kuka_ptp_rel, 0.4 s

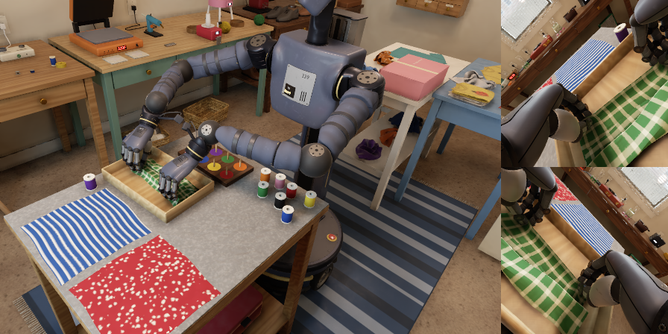R joints 60 49 -65 95 51 -52 29, 639 -213 805, 14 5 -99, 93 32 14, 0, tips 16 47 121, 22 59 125, 4 57 124, -13 54 122, -27 57 109. L joints 72 11 -81 82 30 -72 67, 641 -44 807, 15 -2 -99, -98 13 -15, 0, tips 16 -43 122, 21 -56 125, 4 -55 124, -13 -52 122, -28 -54 110. Torso joints 573. Base. Camera 1101 669 1525, -61 -53 -59, -69 72 7

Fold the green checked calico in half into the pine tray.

R: PTP_REL {A1 1.96, A2 0.49, A3 0.95, A4 0.77, A5 2.87, A6 -2.11, A7 -1.86}
L: PTP_REL {A1 1.52, A2 0.07, A3 1.43, A4 1.79, A5 1.28, A6 -3.05, A7 -0.12}
L: SET_thumb({thumb_x 0.3, thumb_y -0.9, thumb_z -0.1})
L: SET_middle({middle_x -0.3, middle_y 1.0, middle_z -0.3})
L: SET_little({little_x -0.1, little_y 0.9, little_z 0.0})
